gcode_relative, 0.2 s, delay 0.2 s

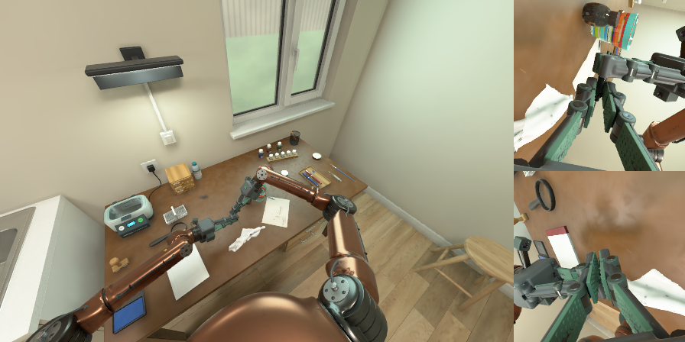R 612 -203 853, -2 72 -69, 1 -69 -72, 5. L 577 -185 851, 7 -95 -30, -3 -30 95, 12. Camera 136 -44 1625, 61 -38 -70, -53 -85 0

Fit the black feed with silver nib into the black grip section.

T1 G91 G1 X0.0 Y0.0 Z0.0 A0.0 B0.0 C0.0 S0.0
T2 G91 G1 X0.0 Y0.0 Z0.0 A0.0 B0.0 C0.0 S0.0
